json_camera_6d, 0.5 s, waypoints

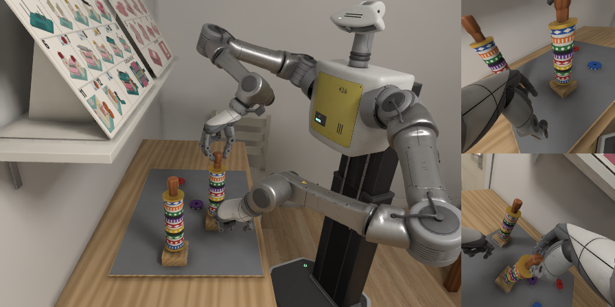R -40 4 977, -4 90 43, -97 6 -22, 22, tips 15 31 134, 25 69 135, 6 69 135, -11 47 60. L 9 218 940, 7 71 70, 97 11 -22, 38, tips 13 -13 128, 16 -89 130, 7 -47 80, -11 -44 71. Base. Camera 1569, 5 -90 -44
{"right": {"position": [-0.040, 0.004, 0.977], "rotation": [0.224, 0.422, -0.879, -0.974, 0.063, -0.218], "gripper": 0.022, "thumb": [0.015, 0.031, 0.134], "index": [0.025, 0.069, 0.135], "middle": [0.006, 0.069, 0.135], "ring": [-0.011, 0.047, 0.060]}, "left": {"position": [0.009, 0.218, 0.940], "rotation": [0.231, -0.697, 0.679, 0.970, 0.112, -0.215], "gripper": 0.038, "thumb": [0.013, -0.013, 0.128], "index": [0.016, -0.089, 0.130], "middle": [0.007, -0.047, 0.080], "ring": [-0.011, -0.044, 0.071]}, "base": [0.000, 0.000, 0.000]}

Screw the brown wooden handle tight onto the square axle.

{"right": {"position": [-0.040, 0.003, 0.978], "rotation": [0.054, 0.439, -0.897, -0.997, -0.018, -0.069], "gripper": 0.007, "thumb": [0.014, 0.043, 0.131], "index": [0.025, 0.063, 0.133], "middle": [0.006, 0.064, 0.134], "ring": [-0.011, 0.046, 0.061]}, "left": {"position": [0.009, 0.217, 0.941], "rotation": [0.231, -0.696, 0.680, 0.970, 0.111, -0.215], "gripper": 0.039, "thumb": [0.013, -0.013, 0.129], "index": [0.016, -0.089, 0.130], "middle": [0.007, -0.047, 0.080], "ring": [-0.011, -0.044, 0.071]}, "base": [0.000, 0.000, 0.000]}
